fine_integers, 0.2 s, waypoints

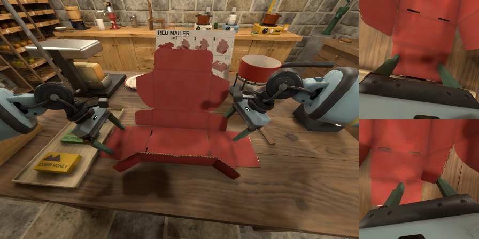R 517 -194 38, 3 37 -93, 96 26 14, 80. L 486 242 18, -3 -43 -90, -100 7 0, 99. Base. Head 0 46. Camera 223 -1 391, 69 0 -72, 0 -100 0
51673,-19389,3753,-17396,-23231,-4762,7999,48552,24160,1755,19050,-20365,4268,9911,0,0,0,18,8053

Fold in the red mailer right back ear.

48793,-18064,3365,-17684,-23083,-4252,5599,48511,24125,288,19277,-20196,4148,9972,-14,1,0,35,8067
